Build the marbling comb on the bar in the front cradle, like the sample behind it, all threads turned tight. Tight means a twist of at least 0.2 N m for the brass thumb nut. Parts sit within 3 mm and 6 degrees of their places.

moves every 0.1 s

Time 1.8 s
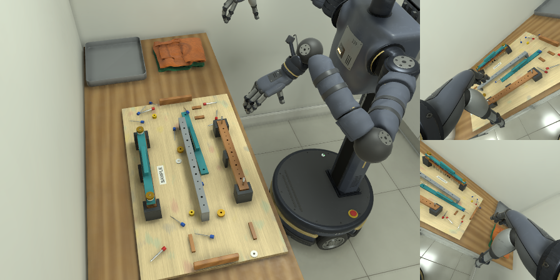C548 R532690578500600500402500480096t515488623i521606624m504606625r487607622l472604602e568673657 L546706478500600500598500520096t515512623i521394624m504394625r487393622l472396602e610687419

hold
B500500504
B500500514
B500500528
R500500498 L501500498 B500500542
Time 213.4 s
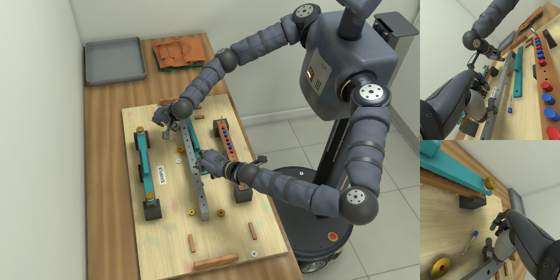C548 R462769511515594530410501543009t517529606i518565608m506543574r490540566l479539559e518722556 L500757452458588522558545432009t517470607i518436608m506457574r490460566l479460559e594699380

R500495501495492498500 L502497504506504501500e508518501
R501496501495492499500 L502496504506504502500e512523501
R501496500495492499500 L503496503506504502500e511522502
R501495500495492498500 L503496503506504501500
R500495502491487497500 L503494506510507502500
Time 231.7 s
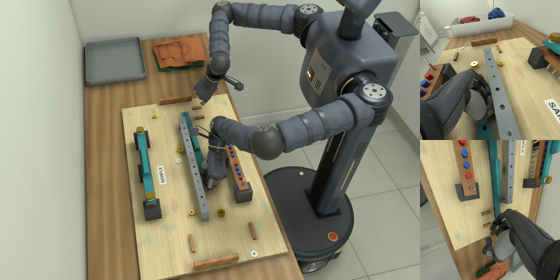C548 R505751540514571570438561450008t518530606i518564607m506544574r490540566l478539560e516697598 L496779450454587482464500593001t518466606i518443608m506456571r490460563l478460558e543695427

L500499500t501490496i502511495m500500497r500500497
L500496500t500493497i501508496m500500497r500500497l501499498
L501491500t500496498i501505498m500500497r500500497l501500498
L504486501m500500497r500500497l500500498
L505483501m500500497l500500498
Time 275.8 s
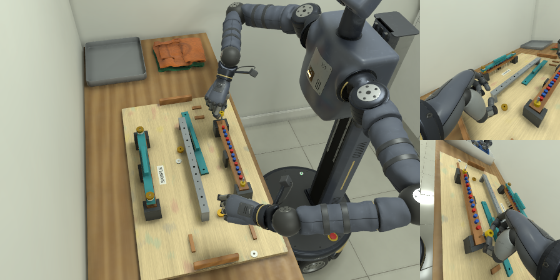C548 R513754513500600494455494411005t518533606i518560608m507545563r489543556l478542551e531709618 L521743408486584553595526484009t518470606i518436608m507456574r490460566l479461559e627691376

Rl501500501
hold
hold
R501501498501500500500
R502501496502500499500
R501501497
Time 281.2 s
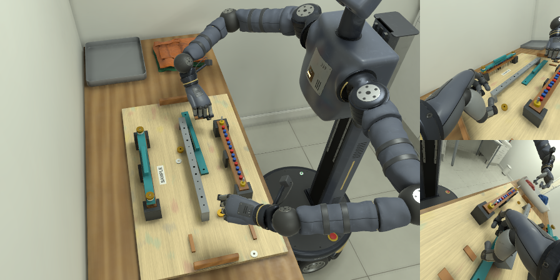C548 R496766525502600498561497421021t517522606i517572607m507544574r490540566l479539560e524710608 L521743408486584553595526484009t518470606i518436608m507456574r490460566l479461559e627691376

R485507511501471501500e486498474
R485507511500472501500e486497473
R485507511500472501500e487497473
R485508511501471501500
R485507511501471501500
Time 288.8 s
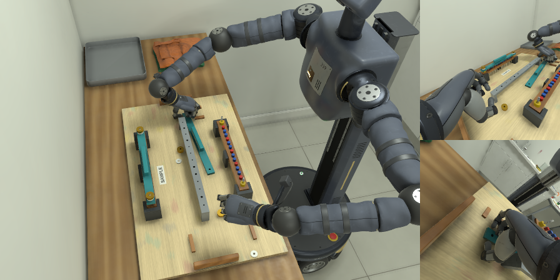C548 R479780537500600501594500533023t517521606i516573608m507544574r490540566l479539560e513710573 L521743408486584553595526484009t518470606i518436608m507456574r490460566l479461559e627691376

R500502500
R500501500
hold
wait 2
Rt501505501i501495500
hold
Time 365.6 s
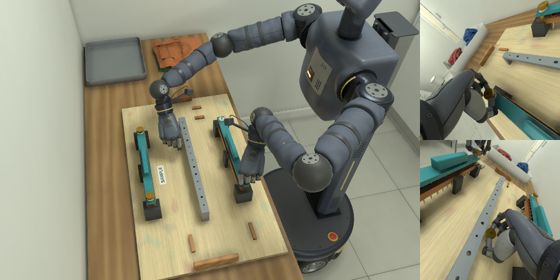C548 R474772491514599502523499403011t517529606i518564608m506545562r490543556l478542551e514713568 L532758440500600498529502596010t518471606i518436607m507455563r490457556l478458551e566685395

R501499500
hold
hold
hold
R500496500
R500489500
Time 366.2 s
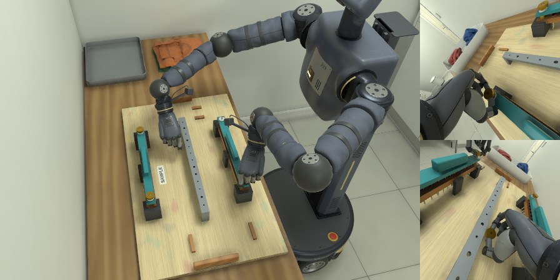C548 R474771491514599502523499403011t517529606i518564608m506545562r490543556l478542551e514713568 L532758440500600498529502596010t518471606i518436607m507455563r490457556l478458551e566685395

R504477502500503500500e497487516
R510468506500506500500
R520470513500513500500
R530478518499519500500
R537484521498523500500
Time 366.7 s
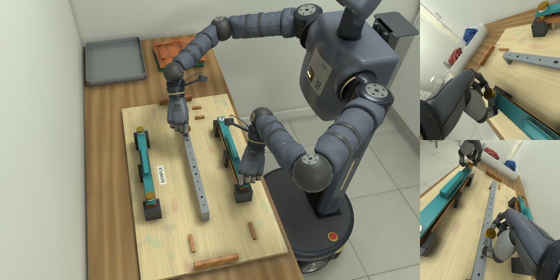C548 R482758496513599499505499400011t517529606i518564608m506545562r490543556l478542551e514707587 L532758440500600498529502596010t518471606i518436607m507455563r490457556l478458551e566685395

R541485521498525500500
R543486522499526500500e519484551
R544487522499526499500e520485544
R543490521499526499500e520490537
R541494520499525499500
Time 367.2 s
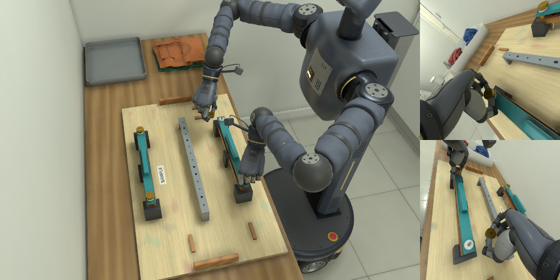C548 R504752508510599491458496409011t517529606i518564608m506545562r490543556l478542551e524700613 L532758440500600498529502596010t518471606i518436607m507455563r490457556l478458551e566685395

R532499516499520499500
R521506510499513500500
R510509505499506500500
R503508502500502499500
R500505500
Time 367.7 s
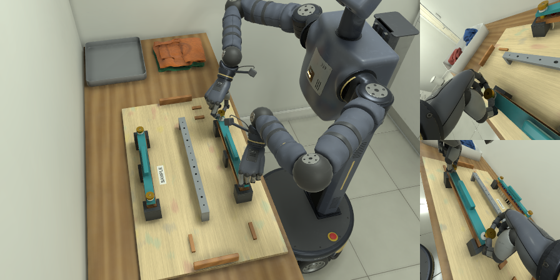C548 R514754513508599488440495420011t517529606i518564608m506545562r490543556l478542551e530703619 L532758440500600498529502596010t518471606i518436607m507455563r490457556l478458551e566685395

R500502499
hold
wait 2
R501500498501500501500
R502501496501500502500
R502502497
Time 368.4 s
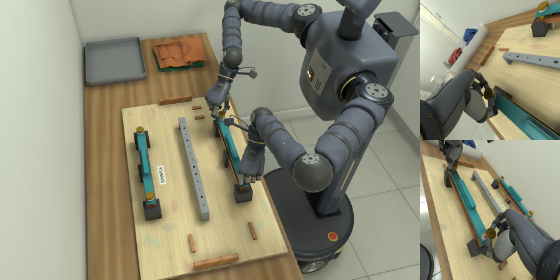C548 R514755512507599489440495420011t517529606i518564608m506545562r490543556l478542551e529704618 L532758440500600498529502596010t518471606i518436607m507455563r490457556l478458551e566685395

R500502499
R500503500
R500503500
R500503500
R500504500
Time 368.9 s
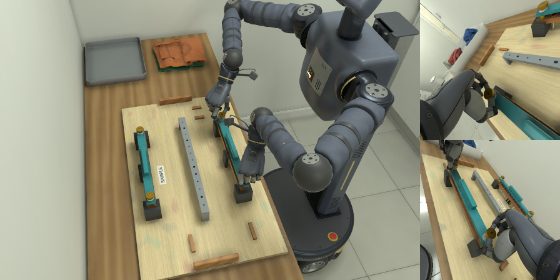C548 R514756512506599489440495420010t517529606i518564608m506545562r490543556l478542551e529705618 L533758440500600498529502596010t518471606i518436607m507455563r490457556l478458551e566685395

hold
hold
hold
hold
hold
R500500500
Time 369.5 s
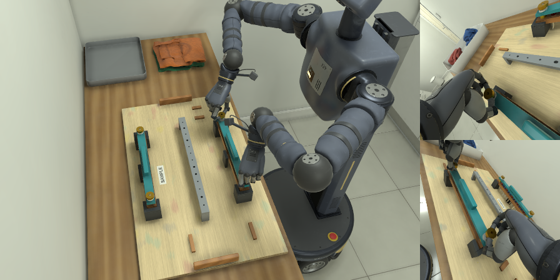C548 R514756512506599489440495420010t518530605i518564608m506545562r490543556l478542551e529705618 L533758440500600498529502596010t518471606i518436607m507455563r490457556l478458551e566685395

R500497500
R500495500
R500494500
R500497500
R500501500
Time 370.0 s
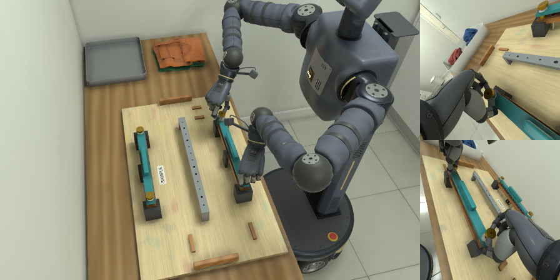C548 R514754512507599489440495420010t518530606i517564608m506545562r490543556l478542551e529704618 L532758440500600498529502596010t518471606i518436607m507455563r490457556l478458551e566685395

R500502500
hold
R500501500
hold
hold
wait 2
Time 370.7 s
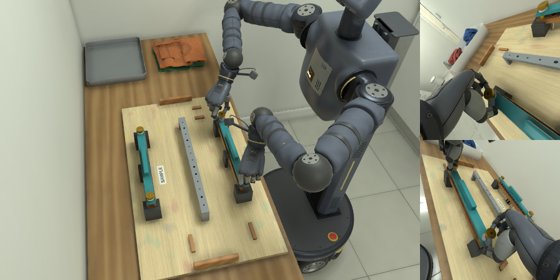C548 R514755512507599489440495420010t518530606i517564608m506545562r490543556l478542551e529704618 L532758440500600497529502596010t518471606i518436607m507455563r490457556l478458551e566685395

R501500500498500500500
R502500500497500500500
R501500501497500500500
R500501500
R500503500
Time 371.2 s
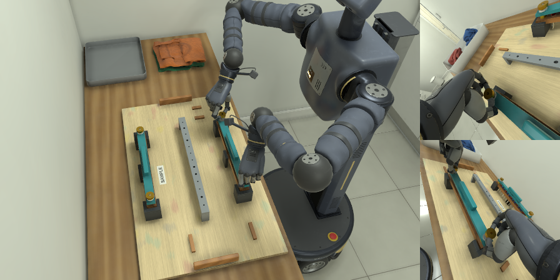C548 R515755512507599485440492420010t518530606i517564608m506545562r490543556l478542551e530705619 L532758440500600497529502596010t518471606i518436607m507455563r490457556l478458551e566685395

R500503500
R500503500
R500503500
hold
hold
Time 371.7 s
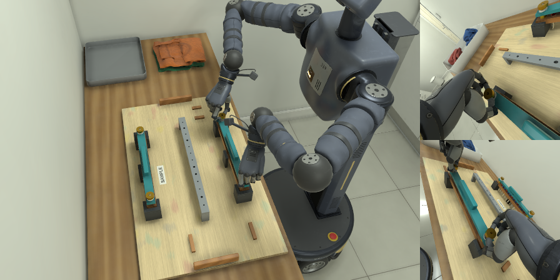C548 R515757512507599485440492420010t518530606i517564608m506545562r490543556l478542551e530706619 L532758440500600498529502596010t518471606i518436607m507455563r490457556l478458551e566685395

hold
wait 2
R500503500
R500506500
hold
hold
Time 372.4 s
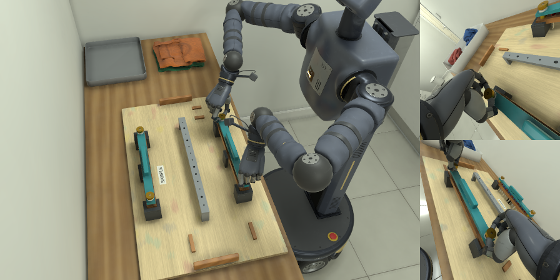C548 R515758512507599485440492420010t517530605i517564608m506545562r490543556l478542551e530706619 L532758440500600498529502596010t518471606i518436607m507455563r490457556l478458551e566685395

R500500500
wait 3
Rt500503499i501492497 Lt500496498i501507497
Rt500501500i501497499 Lt500498499i501503499
Rt500499500i500501500 Lt500501500i500499500
Rt500498500i500502500 Lt500502500i500498500
Rt500496501i500503499 Lt500504501i500498500
Rt499495501i499503499 Lt499504501i499497499
Rt499497500 Lt499503500i499497500
Rm500499504r500500503l501498502 Lm500501504r500502503l500501501
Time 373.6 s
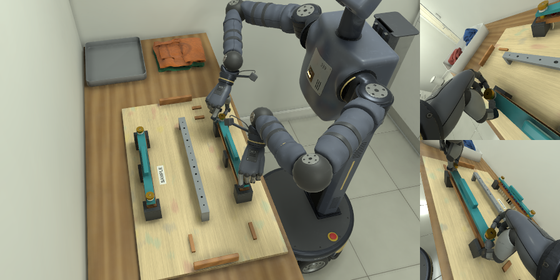C548 R515758512507599485440492420018t517524606i517569608m506545562r490543556l478542551e530706619 L532758440500600497529502596017t517476607i517431607m507455563r490457556l478459551e566685395

R500500500500499500500i500501500m500498507r500499504l500499502 Lm500502507r500503504l500502505
R500500499506490504500m500499508r500498507l500499504 L500500500501505500500m500502508r500502507l500501504
R500501498513478508500m500499507l500499503 L500500500502512500500m499500506
R501501498511468507500m500500505r500500504l501498505e485478488 L500500498502514500500m499499505r500500504l501500502
R501500499505463503500r500500502l501499504 L500501498501513500500l500500502
